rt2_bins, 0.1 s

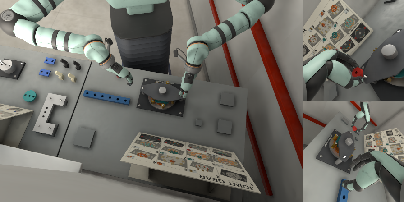R 423 -114 121, 0 0 -100, 64 76 0, 36, tips 13 15 104, 20 64 106, 5 63 105. L 511 129 107, 0 0 -100, -93 36 0, 20, tips 13 -23 104, 20 -55 105, 6 -55 104. Base. Camera 851 -31 924, -36 2 -93, 13 99 -3

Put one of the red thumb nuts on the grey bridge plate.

0 128 128 128 128 128 128 142 128 128 128 128 128 128 128 128 128 128 128 126 128 128 129 238 128 128 128 128 128 128 128 128 128 128 128 128
